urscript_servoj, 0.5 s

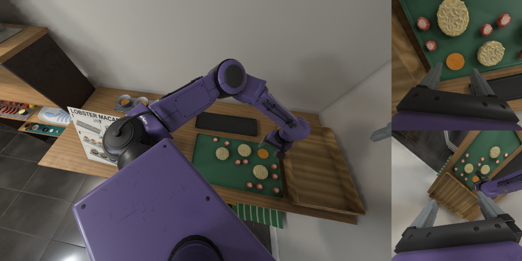R joints 152 30 50 92 -4 -111 79, 468 -161 1278, 0 0 -100, 0 100 0, 94. L joints 100 0 50 70 -44 -69 90, 535 -6 894, -1 1 -100, -23 97 1, 68. Torso joints 818. Base. Head 49 60. Camera 94 50 1517, 33 37 -87, 75 -66 0
servoj([2.6535, 0.5319, 0.8803, 1.6009, -0.0718, -1.9433, 1.3778]) # right
rq_move(0) # right
servoj([1.7521, 0.0056, 0.8775, 1.2174, -0.7666, -1.2031, 1.5757]) # left
rq_move(70) # left
set_torso([0.818])
set_base([0.000, 0.000, 0.0000])
set_head([0.8491, 1.0496])

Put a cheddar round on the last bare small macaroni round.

servoj([2.6546, 0.5320, 0.8803, 1.5991, -0.0693, -1.9460, 1.3780]) # right
servoj([1.7051, -0.0322, 0.8444, 1.1700, -0.7822, -1.1521, 1.6404]) # left
set_base([0.000, 0.000, -0.0002])
set_head([0.8464, 1.0492])
